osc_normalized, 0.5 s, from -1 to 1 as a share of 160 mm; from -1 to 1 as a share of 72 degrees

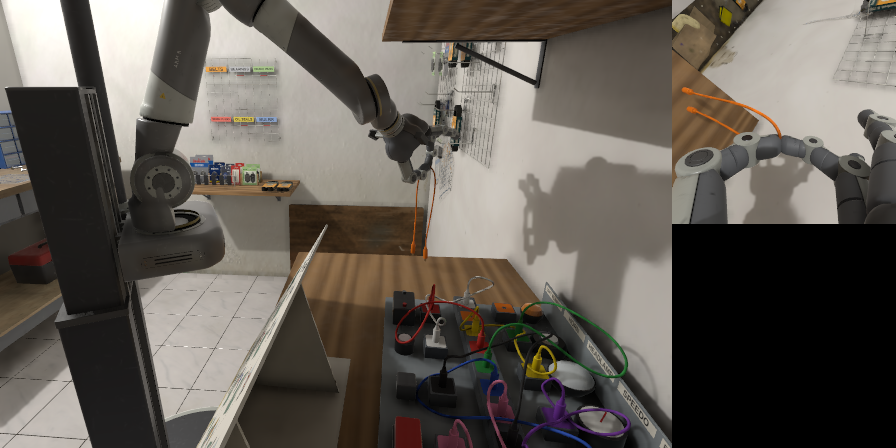R 690 -72 1146, 77 23 -59, 56 18 81, 0, tips 0 -14 158, 30 95 176, 0 4 161, -30 95 176. Base. Camera 87 -882 1336, 37 87 -34, 92 -39 0

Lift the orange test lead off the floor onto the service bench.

[0.000, 0.000, 0.000, 0.000, 0.000, 0.000, 1.00, 0.000, 0.000, 0.000, 0.000, 0.000, 0.000, 0.000, 0.000, 0.000, 0.000, 0.000, 0.000, 0.000, 0.000, 0.000]
